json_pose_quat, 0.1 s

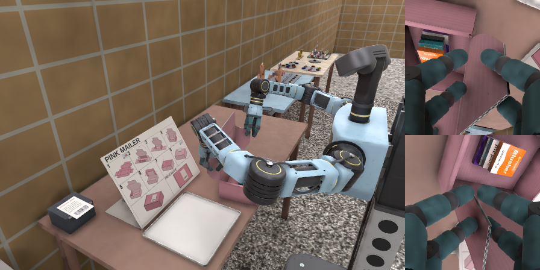R 465 -97 189, 0 41 -91, -50 79 35, 2, tips 19 -6 128, 19 12 128, -19 15 130, -19 -2 129. L 497 201 184, 0 -40 -91, 96 26 -12, 11, tips 19 15 131, 19 -12 130, -19 -14 131, -19 16 131. Base. Camera 90 1034 789, 43 -78 -46, -88 -48 -2
{"right": {"position": [0.465, -0.097, 0.189], "rotation": [0.055, -0.251, 0.945, 0.201], "gripper": 0.002, "thumb": [0.019, -0.006, 0.128], "index": [0.019, 0.012, 0.128], "middle": [-0.019, 0.015, 0.130], "ring": [-0.019, -0.002, 0.129]}, "left": {"position": [0.497, 0.201, 0.184], "rotation": [0.123, 0.587, 0.783, -0.166], "gripper": 0.011, "thumb": [0.019, 0.015, 0.131], "index": [0.019, -0.012, 0.130], "middle": [-0.019, -0.014, 0.131], "ring": [-0.019, 0.016, 0.131]}, "base": [0.000, 0.000, 0.000]}

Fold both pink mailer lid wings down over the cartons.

{"right": {"position": [0.465, -0.096, 0.189], "rotation": [0.055, -0.252, 0.945, 0.201], "gripper": 0.003, "thumb": [0.019, -0.003, 0.128], "index": [0.019, 0.008, 0.126], "middle": [-0.019, 0.006, 0.127], "ring": [-0.019, 0.007, 0.125]}, "left": {"rotation": [0.123, 0.588, 0.782, -0.166], "gripper": 0.013, "thumb": [0.019, 0.016, 0.131], "index": [0.019, -0.013, 0.131], "middle": [-0.019, -0.015, 0.130], "ring": [-0.019, 0.014, 0.130]}}
